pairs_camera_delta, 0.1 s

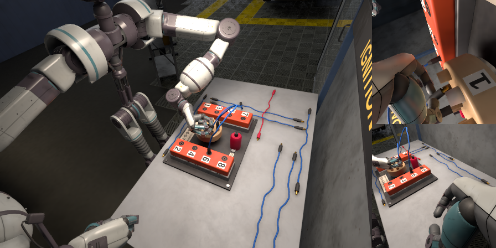R -203 286 552, -15 21 97, 98 -11 18, 6, tips 24 39 133, 26 77 135, 8 54 93. L 131 15 902, 97 23 -8, 22 -72 65, 1, tips 25 -43 135, 29 -72 134, 9 -56 78. Base. Camera 807, -14 -70 -70

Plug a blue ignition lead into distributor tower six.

R: position x=+1 y=+0 z=+0 rotation rx=+0.0 ry=+0.1 rz=+0.0 grip=-1 thumb thumb_x=+0 thumb_y=+0 thumb_z=+0 index index_x=+0 index_y=+0 index_z=+0 middle middle_x=+0 middle_y=+0 middle_z=+0 | L: position x=+3 y=+5 z=+7 rotation rx=+0.1 ry=+0.0 rz=+0.0 grip=-1 thumb thumb_x=+4 thumb_y=-24 thumb_z=-13 index index_x=+3 index_y=+22 index_z=-14 middle middle_x=+0 middle_y=+0 middle_z=+0 | base forward=+0 left=+0 turn_left=+0.0
